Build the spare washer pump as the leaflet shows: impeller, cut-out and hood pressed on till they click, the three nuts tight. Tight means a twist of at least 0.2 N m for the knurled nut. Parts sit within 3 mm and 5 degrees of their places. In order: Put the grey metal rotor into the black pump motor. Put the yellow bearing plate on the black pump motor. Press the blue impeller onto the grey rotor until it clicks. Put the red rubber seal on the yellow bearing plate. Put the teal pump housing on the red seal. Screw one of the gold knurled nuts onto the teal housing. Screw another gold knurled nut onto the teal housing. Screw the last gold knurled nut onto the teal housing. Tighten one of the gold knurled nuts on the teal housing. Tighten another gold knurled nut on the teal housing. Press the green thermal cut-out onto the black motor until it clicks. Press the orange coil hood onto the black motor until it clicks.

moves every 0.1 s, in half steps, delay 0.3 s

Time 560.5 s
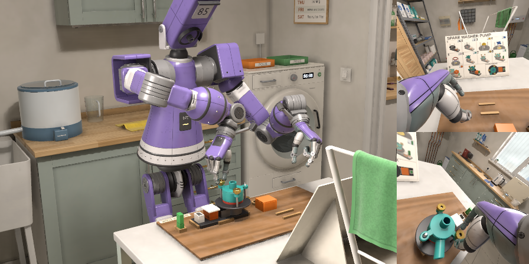C514 R515630631500600500451500413016t516525625i516568625m507545562r490543556e466554623 L583622644467588467429499570023t515480625i515427626m507457574r490460566e570618741

R500500500500382500500t499500500i499501500m500499507r500499505
R499500502501382498500r500499504e381494493
R500500500503382500500e382504498
R498500499501380498500m499501502
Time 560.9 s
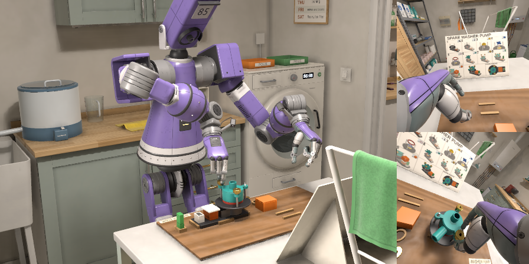C514 R515630631500600499526500404017t516524624i516569625m507543569r490541562e453547620 L583622644466588467429499570023t515480625i515427626m507457574r490460566e570618741

R501500498501388498500e469448511
R502496497501420498500
R504496495501456498500
R501498498501474498500
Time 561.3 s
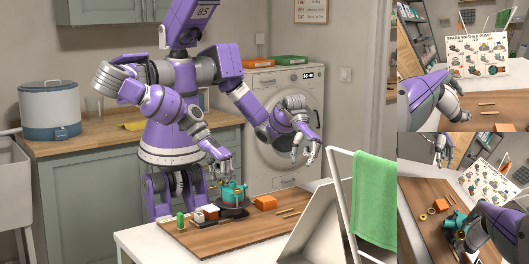C514 R515631632499600500589501455018t515524625i515570625m507543573r490540566e432545620 L583622644467588467429499570023t515480625i515427626m507457574r490460566e570618741

R500500500501478498500e522474507
R500500500500478500500e527472508
R500500500502478501500e521480506
R500502497502478501500e512494501
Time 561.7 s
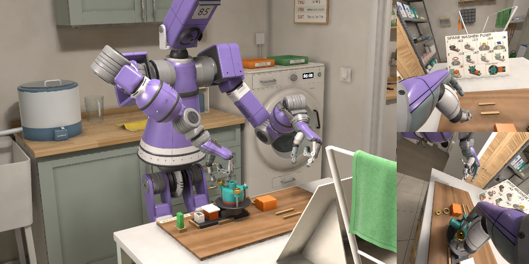C514 R515630631500600499600500496018t515524625i515570625m506544574r490540566e435535622 L583622644467588467429499570023t515480625i515427626m507457574r490460566e570618741

R501500496500480500500
R501500498498478499500e483526492
R500500503500476500500
R500500503500462500500
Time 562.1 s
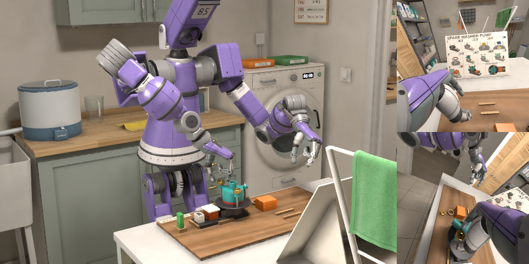C514 R515630631500600500599500511018t515524625i515570625m506544574r490540566e438531623 L583622644467588467429499570023t515480625i515427626m507457574r490460566e570618741

R499500502500444500500e456608485
R497500498500430500500
R498500499500414500500
R502500501500400500500
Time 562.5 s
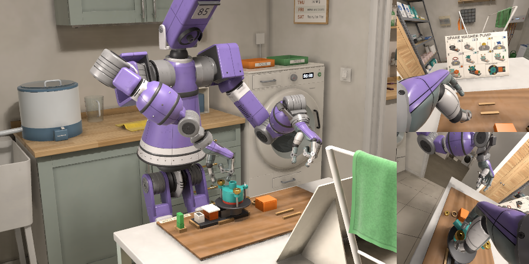C514 R516630632500600500596500529018t515524625i515570625m506544574r490540566e432541620 L583622644467588467429499570023t515480625i515427626m507457574r490460566e570618741

R502502501500386500500e585538498
R500500500500382500500
R500500500499384502500e605508509
R500504503499390502500
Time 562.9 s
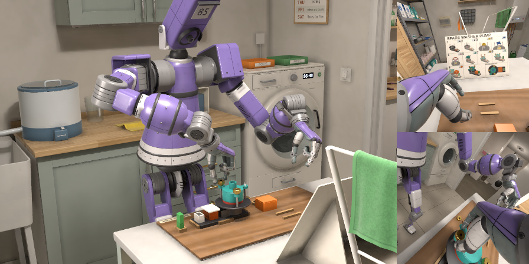C514 R515630631500600500563500577018t515524625i515570625m506544574r490540566e434557619 L583622644467588467429500570023t515480625i515427626m507457574r490460566e570618741

R503504500497408500500
R501508498496434502500e560498514
R498510499496460502500
hold
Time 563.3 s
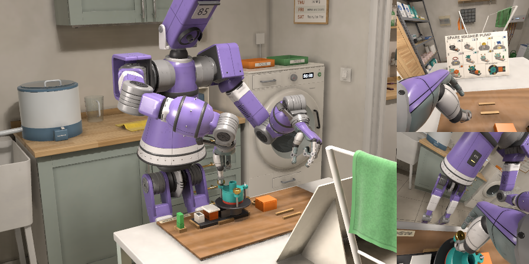C514 R515630632501600501488499599018t515524625i515570625m506544574r490540566e454561620 L583622644467588467429499570023t515480625i515427626m507457574r490460566e570618741

R500502497499496502500
hold
R500500500
hold
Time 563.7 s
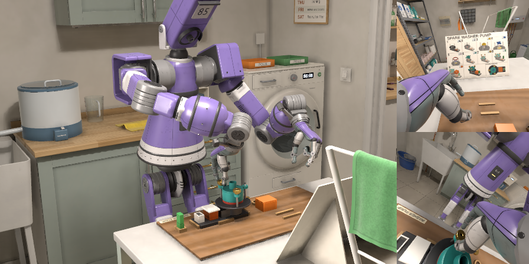C514 R515632632501600500457500590018t515524625i515570625m506544574r490540566e462561622 L583622644467588467429499570023t515480625i515427626m507457574r490460566e570618741

hold
R501500498t500506500i500495500
R501500498500502500500
R501502498500504500500t500506500i500495500
